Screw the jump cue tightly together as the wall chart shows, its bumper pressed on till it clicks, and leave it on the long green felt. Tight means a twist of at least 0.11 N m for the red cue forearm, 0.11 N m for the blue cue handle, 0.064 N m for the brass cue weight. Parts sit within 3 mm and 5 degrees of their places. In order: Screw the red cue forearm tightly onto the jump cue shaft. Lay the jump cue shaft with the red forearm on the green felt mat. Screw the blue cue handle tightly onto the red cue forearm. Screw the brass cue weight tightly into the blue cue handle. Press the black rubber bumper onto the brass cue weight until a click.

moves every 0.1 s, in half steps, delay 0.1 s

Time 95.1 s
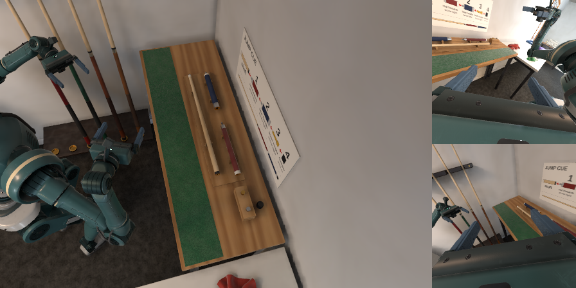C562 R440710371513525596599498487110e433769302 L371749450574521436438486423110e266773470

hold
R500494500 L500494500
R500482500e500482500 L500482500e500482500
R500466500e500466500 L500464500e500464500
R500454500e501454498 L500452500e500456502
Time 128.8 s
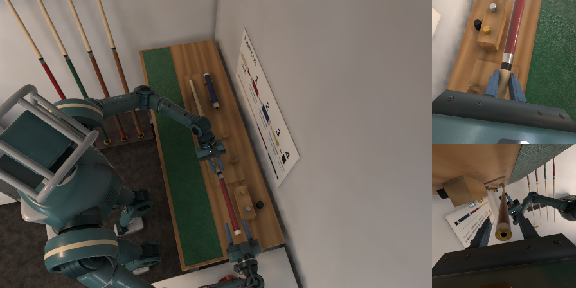C562 R535779313474510596405513473055e475771246 L520788368535581453407524472021e440757435

R500500500530488391500
R500500500528490392500
R500500500528490392500
R500500500528488392500
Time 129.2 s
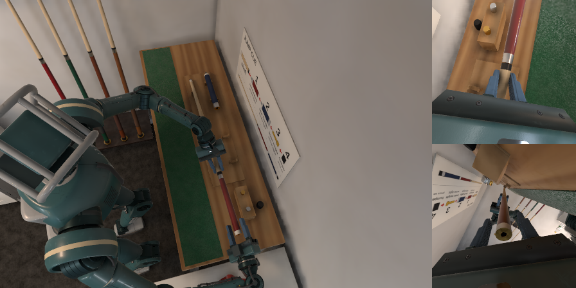C562 R535779313475510596449583478055e474773248 L520788368535581453407524472021e440757435

R500498500530488391500e498510517
R500500500528488392500
R500500500527488390500
R502498500528488392500
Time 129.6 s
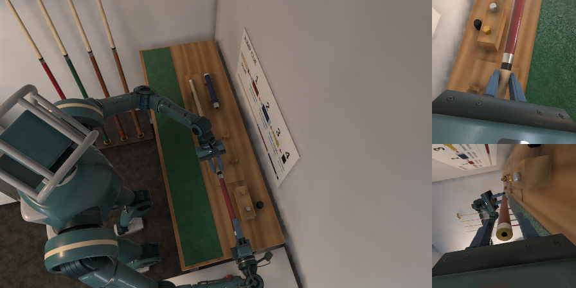C562 R535779313474510596529596498055e474775251 L520788368535581453407524472021e440757435

R500500500530488391500
R500500500530488391500e498508515
R500500500528488392500
R500500500528488392500
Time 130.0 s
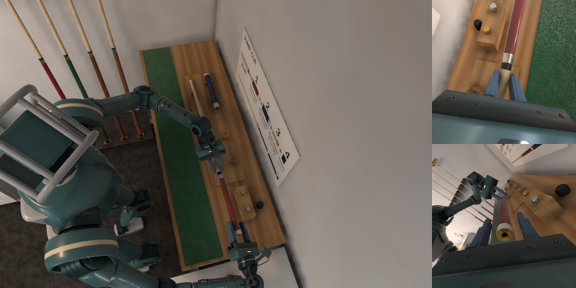C562 R535779313474510596589542519055e474776253 L520788368535581453407524472021e440757435

R500500500529488389500
R500500500529488389500
R500500500528488392500e500504515
R500500500528488392500
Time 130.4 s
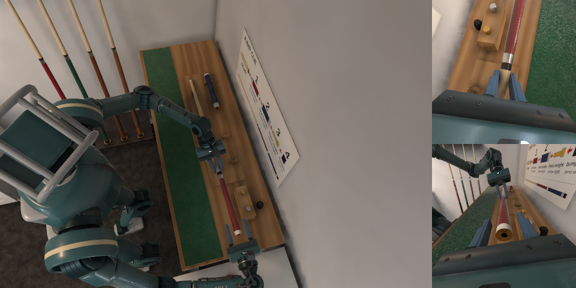C562 R535779313474510596587459527055e474777255 L520787368535581453407524472021e440757435

R500500500527488390460
R500500500528488392460
R500500500526488400460
R500500500517492436460
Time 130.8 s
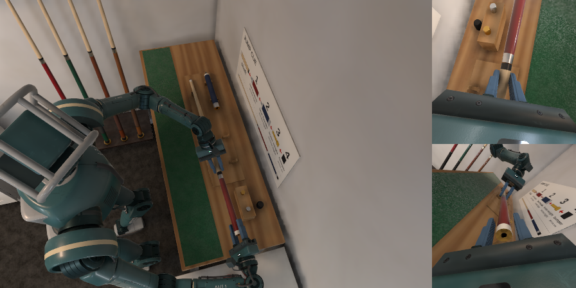C562 R535779313474510596528405517031e474777257 L520788368535581453407524472021e440757435

R500498500506498476500
hold
hold
hold
hold
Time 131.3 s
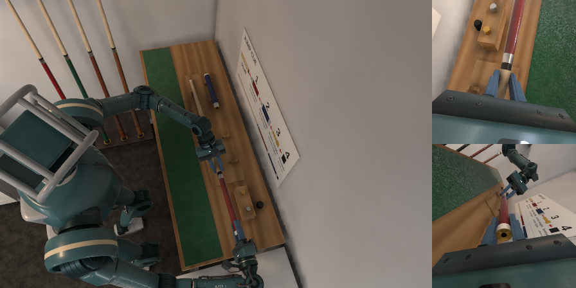C562 R535779313474510596517403515025e474777257 L520787368535581453407524472021e440757435

R500500500489506546500e501502504
R500500500476510591500
R500500500472512606500
R500500500472512608500
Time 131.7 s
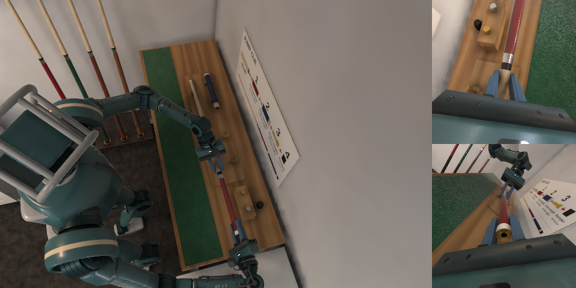C562 R535779313474510596565429525025e474777256 L520787368535581453407524472021e440757435

R500500500472512608500
R500498500472512608500e499500496
R500498500474514608500
R500498502472514608500
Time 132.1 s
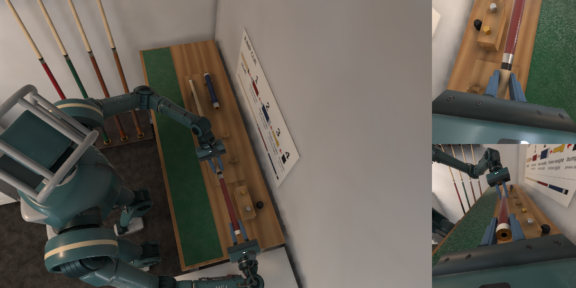C562 R535779313474510596597505526025e474776255 L520787368535581453407524472021e440757435

R500500502472512608500
R500500500472512608500
R498500500472512608500e498498492
R498500500472512608500
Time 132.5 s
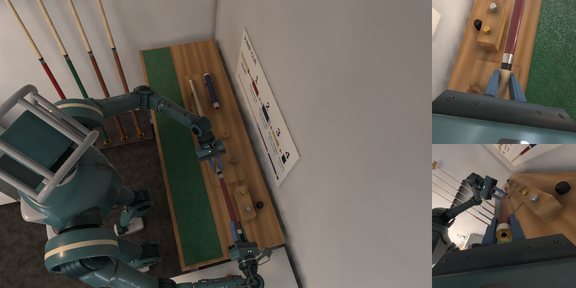C562 R535779313474510596562578508025e474775252 L520787368535581453407524472021e440757435

R499500502472512608500
R500500502472512608500
R500498502472512608500e500496492
R498498500472512608500
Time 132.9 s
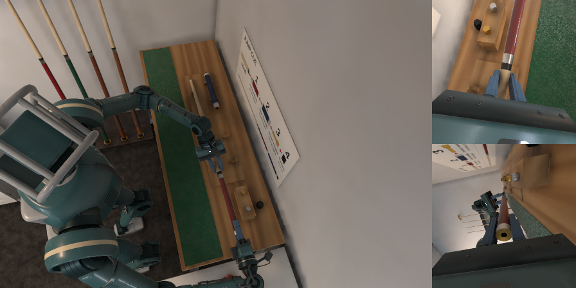C562 R535779313474510596485598486025e474774250 L520788368535581453407524472021e440757435

R498498500472512608500
R499500502472512608500
R500500502472512608500
R499500502472512608500e500494494
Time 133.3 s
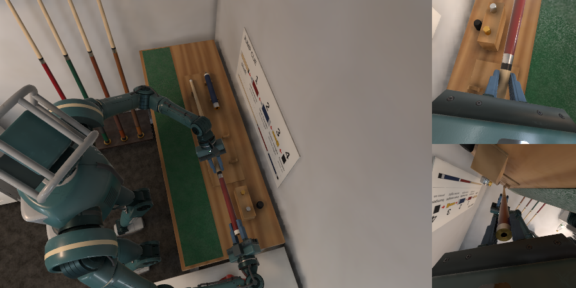C562 R535779313474510596418551473025e475772247 L520787368535581453407524472021e440757435

R499500502472512608500
R499500502472512606500
R499500502475510595500
R498500500479508580500
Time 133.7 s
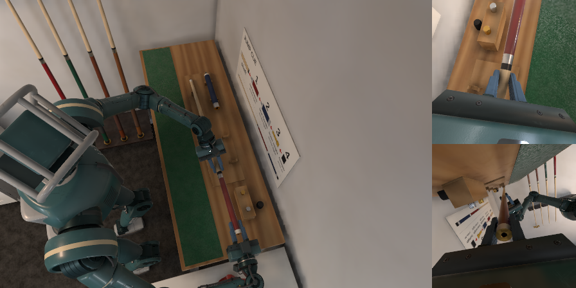C562 R535779313474510596406473478025e475770244 L520787368535581453407524472021e440757435

R498500500483506562500
R499500502489504546500
R500500502494502526500
hold
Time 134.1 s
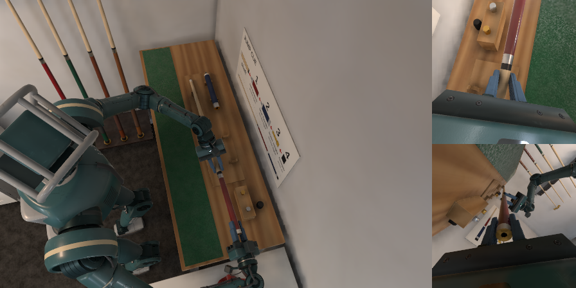C562 R535779313474510596421441485025e476769243 L520788368534581453407523472022e440757435

hold
hold
R498498500496502516500
R498498500493504529500e498504500
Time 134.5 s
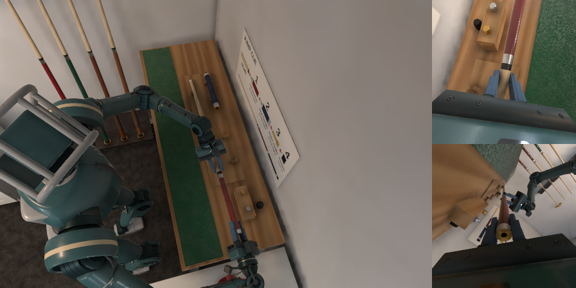C562 R535779313474510596424437486025e476769243 L520788368534581453407523472021e440757435

R499500502495502522500
R500502502498500509500 L500500500500500498500
hold
hold
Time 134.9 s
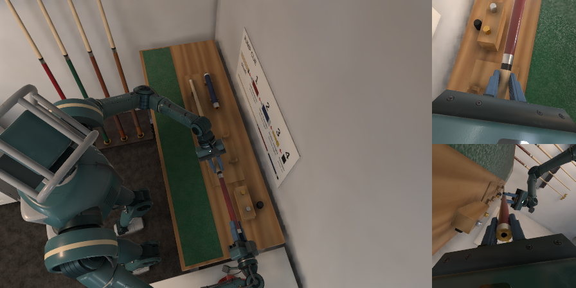C562 R535779313474510596430429489025e476769243 L520788368535581453407524472021e440757435

R499500502489504544500
R499500502478508582500
R498498500483508564500
hold
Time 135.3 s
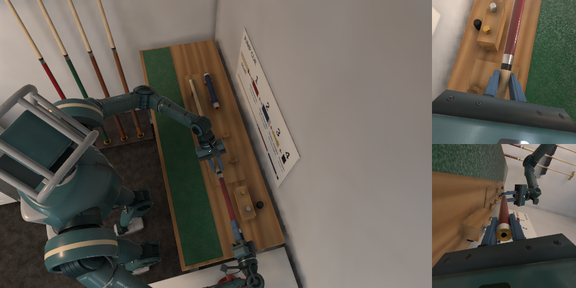C562 R535779313474510596462408500025e476768241 L520788368535581453407523472021e440757435

R500500500499500504500
hold
R500500502
R500500502499500504500
